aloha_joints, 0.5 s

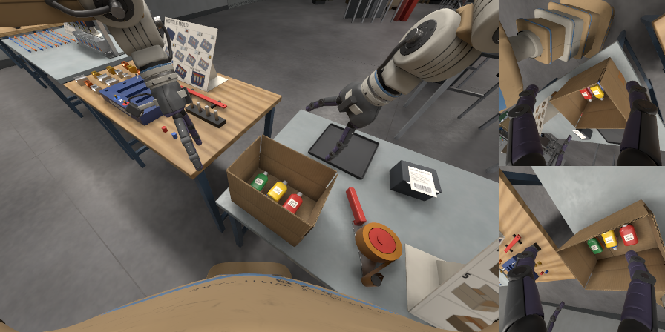R joints 130 39 -112 115 -59 12 -29, 440 -188 298, 33 28 -90, -88 -26 -41, 126, tips 0 -75 146, 0 74 147. L joints 123 16 -114 81 -71 57 -3, 370 122 300, -33 -28 -90, 88 25 -40, 126, tips 0 74 146, 0 -74 147. Torso joints 489. Base. Head 0 52. Camera 98 -1 591, 61 0 -79, 0 -100 0
[2.151, 0.271, -1.991, 1.412, -1.244, 1.000, -0.060, 1.00, 0.000, 0.074, 0.146, 0.000, -0.074, 0.147, 2.261, 0.681, -1.952, 2.003, -1.030, 0.210, -0.504, 1.00, 0.000, -0.075, 0.146, 0.000, 0.074, 0.147, 0.489, 0.000, 0.000, 0.000, -0.001, 0.908]

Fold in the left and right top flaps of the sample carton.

[2.151, 0.272, -1.991, 1.413, -1.244, 0.999, -0.059, 1.00, 0.000, 0.074, 0.146, 0.000, -0.074, 0.147, 2.261, 0.679, -1.952, 2.002, -1.030, 0.210, -0.504, 1.00, 0.000, -0.074, 0.146, 0.000, 0.074, 0.147, 0.489, -0.001, 0.038, -0.232, -0.004, 0.909]
